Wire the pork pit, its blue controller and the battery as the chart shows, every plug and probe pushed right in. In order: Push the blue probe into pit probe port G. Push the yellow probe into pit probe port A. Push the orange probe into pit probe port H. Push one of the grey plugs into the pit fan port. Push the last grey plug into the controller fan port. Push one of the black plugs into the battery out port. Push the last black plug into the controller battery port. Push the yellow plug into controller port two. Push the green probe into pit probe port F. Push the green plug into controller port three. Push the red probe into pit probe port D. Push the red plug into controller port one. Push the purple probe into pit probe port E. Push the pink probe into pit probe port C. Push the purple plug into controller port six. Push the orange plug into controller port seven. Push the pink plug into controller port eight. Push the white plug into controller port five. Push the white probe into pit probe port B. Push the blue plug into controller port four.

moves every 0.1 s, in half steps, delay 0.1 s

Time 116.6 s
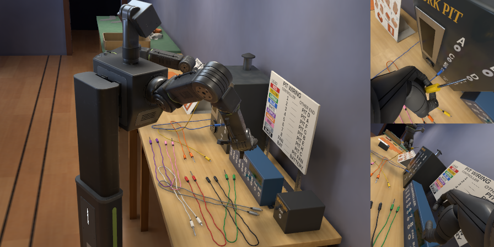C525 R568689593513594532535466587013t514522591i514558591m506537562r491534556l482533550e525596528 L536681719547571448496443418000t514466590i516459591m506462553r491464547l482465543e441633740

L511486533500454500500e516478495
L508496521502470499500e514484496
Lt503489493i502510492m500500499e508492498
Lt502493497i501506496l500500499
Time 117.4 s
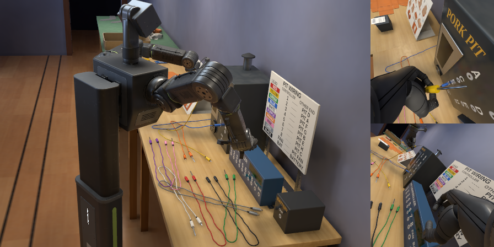C525 R568689593513594532535466587013t514522591i514558591m506537562r491534556l482533550e525596528 L538679725559571462518443420000t514466590i517459591m506462552r491464547l481465542e443630740

L493496500506502494500
L485492502512504488500
L473488505524508478500
L463486508535514469500
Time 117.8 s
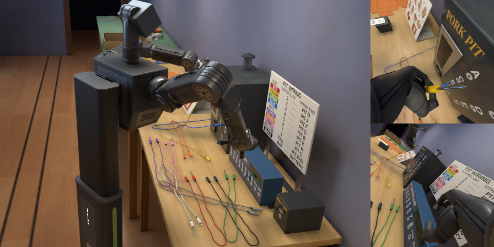C525 R569689593513594532535466587013t514522591i514558591m506537562r491534556l482533550e525596528 L538678725561571464515445418000t514466590i517459591m506462552r491464547l481465542e440630740

L456488513543518462500t502492495i501508494l500500501
L454492514548522459500t502490494i501509493e418518512
Re499502503 L454498514551522460500t503488493i502511492m500500501e420526507
L456506513553524461500t503487492i502512490l501500500e422534503
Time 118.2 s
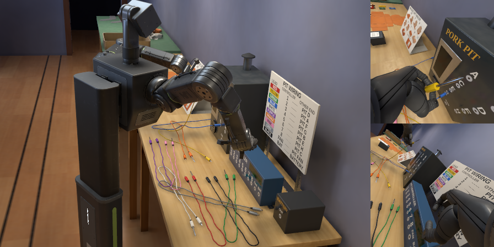C525 R568689593513594532535466587013t514522591i514558591m506537562r491534556l482533550e525596528 L532677728572565474497466406000t514466590i517459591m506462552r491464547l481465543e428633742

L466508509547520466500t504485490i503514488e439538500
L479506504e464526498
Le487514498
hold
